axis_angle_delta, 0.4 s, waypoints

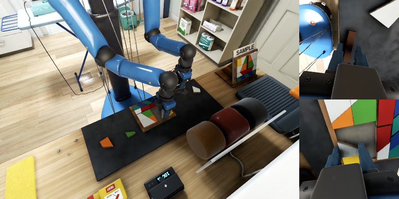R 527 41 826, -1 0 -100, -100 0 1, 39. L 410 227 819, 0 0 -100, 99 -12 0, 27. Base. Camera 836 -210 1449, -53 29 -80, 48 88 0

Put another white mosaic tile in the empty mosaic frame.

right position: 0.2 0.1 -0.7; rotation: 0.27 -0.08 0.96 0.4; gripper: 3.4
left position: 0.0 0.0 -0.8; rotation: -0.48 -0.55 0.68 0.3
base: 0.0 0.0 0.0
